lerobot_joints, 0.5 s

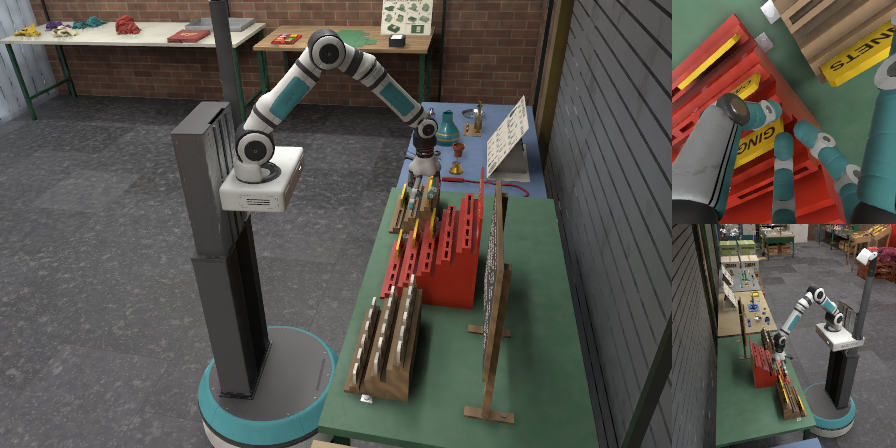R joints -18 36 101 -1 40 23, 590 173 205, 5 0 -100, 100 -8 5, 19, tips 0 -17 147, 111 -36 131, 10 14 147, -10 14 147, -113 -36 129. Torso joints 796. Base. Camera 569 -1501 1144, -15 83 -54, 99 15 -5
{"j1.pos": -18.2, "j2.pos": 35.9, "j3.pos": 100.9, "j4.pos": -1.0, "j5.pos": 40.3, "j6.pos": 23.4, "grip.pos": 12, "thumb_x.pos": 0.0, "thumb_y.pos": -17.4, "thumb_z.pos": 147.0, "index_x.pos": 111.2, "index_y.pos": -36.3, "index_z.pos": 130.7, "middle_x.pos": 10.4, "middle_y.pos": 13.8, "middle_z.pos": 146.8, "ring_x.pos": -10.4, "ring_y.pos": 13.8, "ring_z.pos": 146.7, "little_x.pos": -112.5, "little_y.pos": -36.5, "little_z.pos": 129.1, "t1.pos": 795.6, "forward.pos": 0.0, "left.pos": 0.0, "turn_left.pos": 0.0}

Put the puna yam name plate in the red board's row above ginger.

{"j1.pos": -31.3, "j2.pos": 37.8, "j3.pos": 98.5, "j4.pos": -3.4, "j5.pos": 40.2, "j6.pos": 38.2, "grip.pos": 12, "thumb_x.pos": 0.0, "thumb_y.pos": -18.2, "thumb_z.pos": 146.5, "index_x.pos": 113.7, "index_y.pos": -37.2, "index_z.pos": 128.2, "middle_x.pos": 10.4, "middle_y.pos": 13.9, "middle_z.pos": 146.8, "ring_x.pos": -10.4, "ring_y.pos": 13.9, "ring_z.pos": 146.7, "little_x.pos": -112.8, "little_y.pos": -36.4, "little_z.pos": 128.9, "t1.pos": 795.6, "forward.pos": 0.0, "left.pos": 0.0, "turn_left.pos": 0.0}
